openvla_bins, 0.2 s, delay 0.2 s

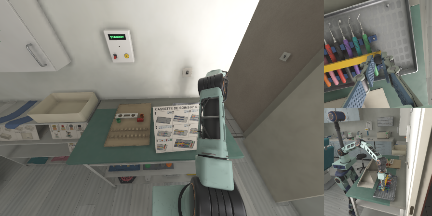R 376 -8 892, 0 72 69, 100 -3 3, 17. Base. Camera 681, 0 -73 -69

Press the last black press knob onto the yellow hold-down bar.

128 131 131 128 128 128 13 128 128 128
